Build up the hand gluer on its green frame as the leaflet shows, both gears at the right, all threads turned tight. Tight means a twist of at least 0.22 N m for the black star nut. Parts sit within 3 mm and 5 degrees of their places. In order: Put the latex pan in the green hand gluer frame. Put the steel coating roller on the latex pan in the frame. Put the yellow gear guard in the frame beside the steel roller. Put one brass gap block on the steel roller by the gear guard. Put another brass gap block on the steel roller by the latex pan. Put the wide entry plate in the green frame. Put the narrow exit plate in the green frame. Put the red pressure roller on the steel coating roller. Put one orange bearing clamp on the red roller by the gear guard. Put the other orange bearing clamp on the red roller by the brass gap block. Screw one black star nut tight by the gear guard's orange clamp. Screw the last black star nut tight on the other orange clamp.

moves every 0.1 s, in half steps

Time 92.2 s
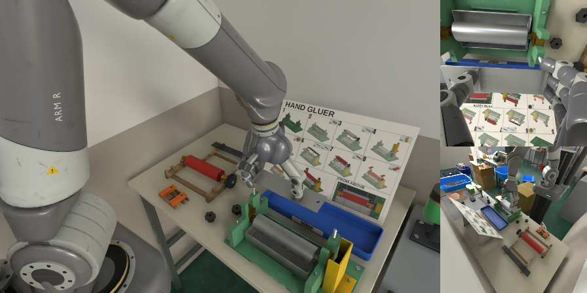C533 R521616382511599508427503568118t500427676i530552679m500569678r470569678e455485326

R477484398490502508500
R472492399492502509500
R470506405494502510500
R471534422494502510500
R476562444495500508500
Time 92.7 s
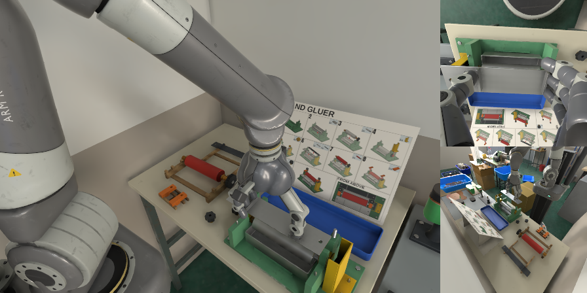C533 R513618356503600502428501569118t500427676i530553679m500569678r470569678e445483323

R483572470496500507500
R492562490497500505500e568514486
R497544498
R498526499
R497510501
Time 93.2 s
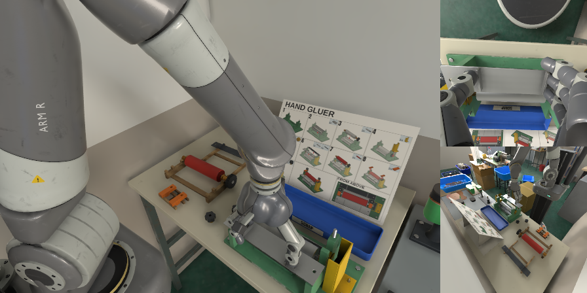C533 R511633351499600500427499569118t500427676i530553679m500569678r470569678e459486320

hold
R500498500
hold
hold
R502500504
R506502506
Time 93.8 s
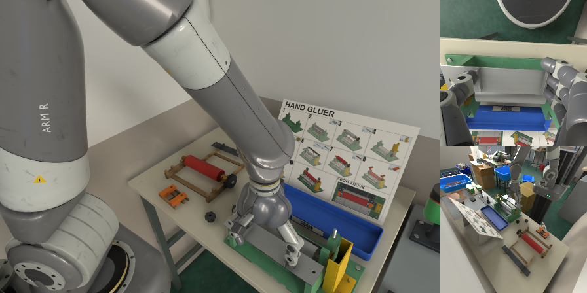C533 R511634352499600500428500569118t500427676i530553679m500569678r470569678e460486321

R507502507501500498500
R507504507
R504506505
R504506505
R504506505
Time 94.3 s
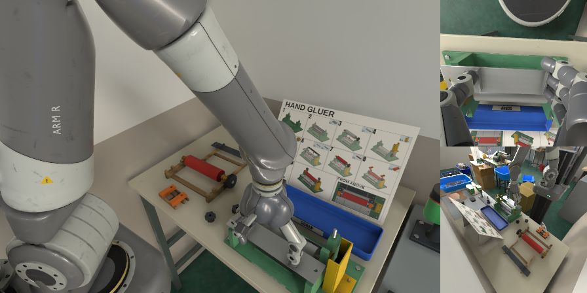C533 R513636354500600500428500569118t500427676i530553679m500569678r470569678e463488321

R504508505
R503508502
R500508500
R498508499
R500508500
